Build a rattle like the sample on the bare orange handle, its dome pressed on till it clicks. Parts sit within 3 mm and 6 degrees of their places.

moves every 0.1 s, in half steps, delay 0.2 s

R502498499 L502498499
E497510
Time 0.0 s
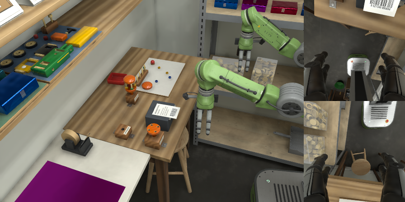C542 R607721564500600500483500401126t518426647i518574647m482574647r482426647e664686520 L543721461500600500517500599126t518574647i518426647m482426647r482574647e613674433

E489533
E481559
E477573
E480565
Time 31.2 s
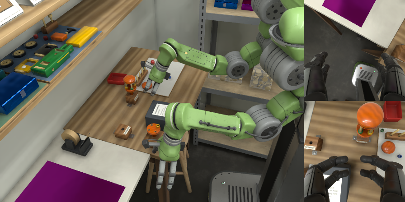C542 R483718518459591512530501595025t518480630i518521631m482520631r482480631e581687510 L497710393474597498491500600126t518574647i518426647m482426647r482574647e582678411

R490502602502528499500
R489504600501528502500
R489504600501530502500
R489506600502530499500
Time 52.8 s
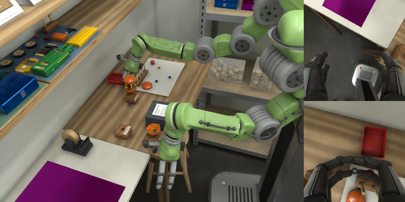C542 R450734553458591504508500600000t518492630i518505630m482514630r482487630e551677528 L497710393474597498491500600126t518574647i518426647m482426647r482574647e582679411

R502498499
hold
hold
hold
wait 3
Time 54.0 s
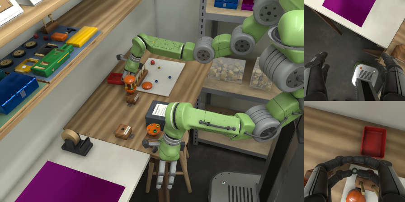C542 R450733553458591504508500600000t518492630i518505630m482514630r482487630e551677528 L497710393474597498491500600126t518574647i518426647m482426647r482574647e582679411

hold
hold
hold
Rt500501499
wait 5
R503482507500504500500
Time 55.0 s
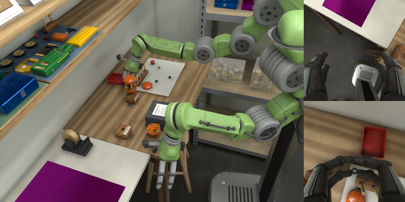C542 R450733553458591504508500600000t518492630i518505630m482514630r482487630e551677528 L497710393474597498491500600126t518574647i518426647m482426647r482574647e582679411

R507462515500508500500
R523448520500510500500
R542442520500512500500
R571454505
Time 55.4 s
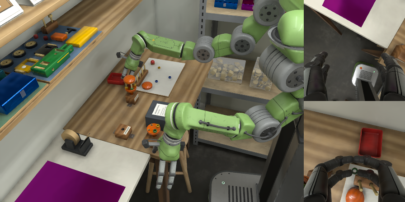C542 R452727555458590506513500599000t518492630i518505630m482514630r482487630e552677528 L497710393475597498491500600126t518574647i518426647m482426647r482574647e582679411

R591468482
R587482451
R573488424
R557492410501498497500
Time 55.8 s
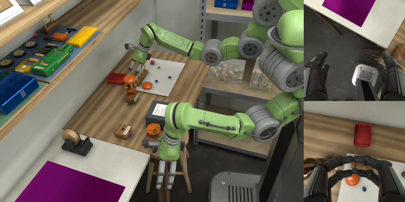C542 R467719554457590507517500599000t518492630i518505630m482514630r482487630e566684524 L497710393475597498491500600126t518574647i518426647m482426647r482574647e582679411

R547494401
R532494397499498498500
R522494395
R514494392499498498500
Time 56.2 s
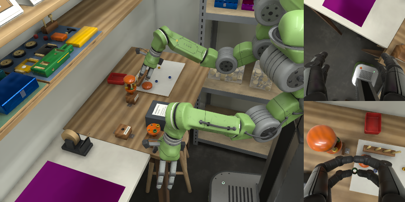C542 R479717531458590507516499599000t518492630i518505630m482514630r482487630e577688515 L497710393475597498491500600126t518574647i518426647m482426647r482574647e582679411

R508494393499496498500
R504492395
R506492394
R505492392498498501500
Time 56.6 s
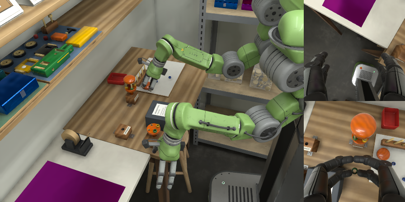C542 R481716507458590507514499599000t518492630i518505630m482514630r482487630e578688508 L497710393475597498491500600126t518574647i518426647m482426647r482574647e582679411

R505492392
R506494394
R505494396499498498500
R505492401499496498500
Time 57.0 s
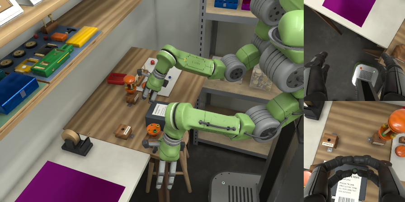C542 R481714483458590507513499599000t518492630i518505630m482514630r482487630e576687501 L497710393474597498491500600126t518574647i518426647m482426647r482574647e582679411

R505492405498496501500
R504496419
R506502438
R506514464
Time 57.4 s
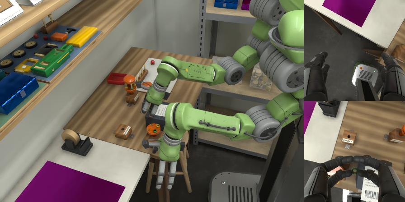C542 R482714462458591506512499599000t518492630i518505630m482514630r482487630e572684492 L497710393475597498491500600126t518574647i518426647m482426647r482574647e582679411

R503522488
R503516501t500502499
R502504504
hold
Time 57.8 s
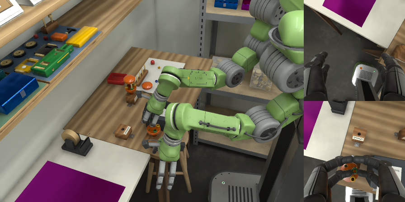C542 R482717457458591505511499599000t518492630i518505630m482514630r482487630e572684490 L497710393474597498491500600126t518574647i518426647m482426647r482574647e582679411

hold
hold
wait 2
R502500504
hold
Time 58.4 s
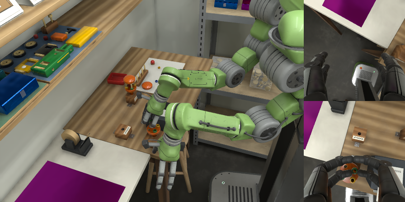C542 R482717457458591505511500599000t518492630i518505630m482514630r482487630e572685491 L497710393475597498491500600126t518574647i518426647m482426647r482574647e582679411

R503498503
hold
hold
R501510502t500501499
R501520502
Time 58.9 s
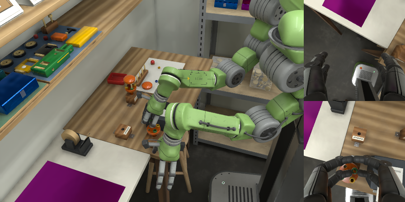C542 R482718458458591505511500599000t518492630i518505630m482514630r482487630e572685491 L497710393474597498491500600126t518574647i518426647m482426647r482574647e582679411

R501520502
R503514501
R503508503
hold
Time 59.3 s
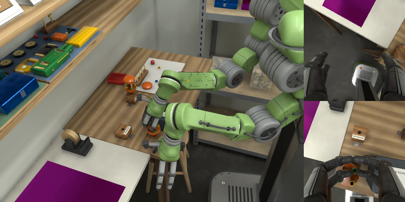C542 R482722458458591505511499599000t518492630i518505630m482514630r482487630e573686491 L497710393475597498491500600126t518574647i518426647m482426647r482574647e582679411

hold
hold
Rt500500499i500499499m500498499r500502499
Rt500495501i500506500m500502500r500498500
Rt500489502i500514500m500505500r500494500
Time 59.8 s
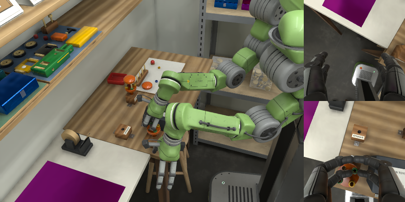C542 R482722458458591505511500599000t518492630i518505630m482514630r482487630e573686491 L497710393474597498491500600126t518574647i518426647m482426647r482574647e582679411

Rt500488501i500516501m500506501r500492501
hold
Ri500506500
R503498501t500500499
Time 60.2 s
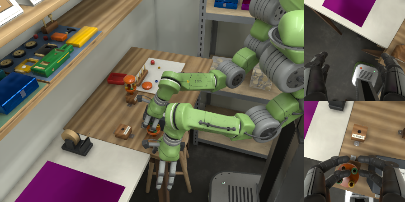C542 R482722458458591505511500599023t518480631i518519631m482519631r482481631e573686491 L497710393475597498491500600126t518574647i518426647m482426647r482574647e582679411

Rm500501500r500499500
Rt500501500
hold
R501490502
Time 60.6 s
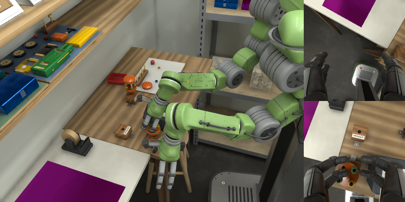C542 R482722458458591505511500599025t518480630i518521630m482520631r482480631e573686491 L497710393474597498491500600126t518574647i518426647m482426647r482574647e582679411

R502472504
R504468522500502500500
R507480554500506500500
R508492580500510500500
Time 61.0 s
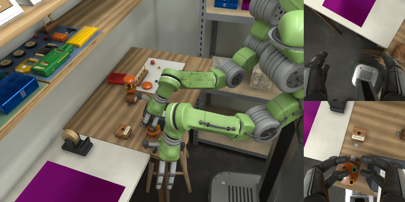C542 R482718460458590505512500599025t518480631i518521630m482520631r482479631e573685492 L497710393475597498491500600126t518574647i518426647m482426647r482574647e582679411

R509496595500512500500
R509500601500512500500
R509502601500512500500
R509502601500514500500
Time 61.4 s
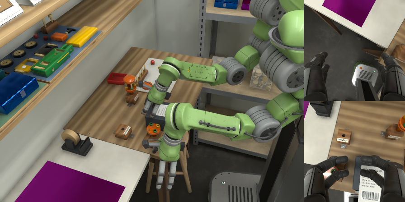C542 R484717479458590508520500598025t518480631i518521630m482520631r482479631e577687499 L497710393474597498491500600126t518574647i518426647m482426647r482574647e582679411

R509502600502514499500
R509502601502514499500
R509500601502514499500
R509502601502512499500
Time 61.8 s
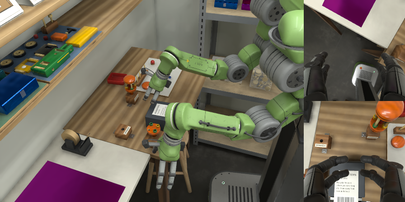C542 R485717502459591512529501596025t518480631i518521630m482520631r482479631e581689506 L497710393474597498491500600126t518574647i518426647m482426647r482574647e582679411

R509504601500512500500
R509506600500514500500
R509510600502514499500
R508516598502514499500
